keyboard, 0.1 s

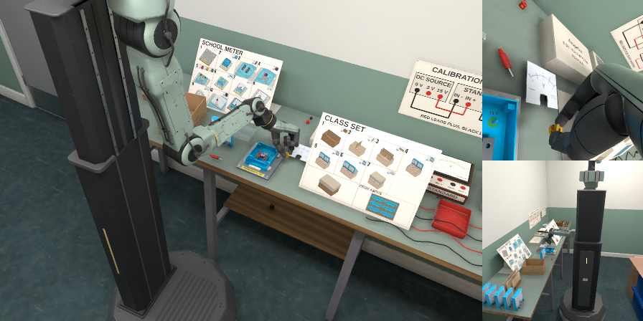R 208 1069 1197, 20 94 -28, 88 -5 47, 2, tips 20 41 148, 22 69 149, 8 54 76, -13 51 67. Base. Camera 1947, 2 68 73, 100 -2 0

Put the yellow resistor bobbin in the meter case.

> a13 r3 w10 e5 x2
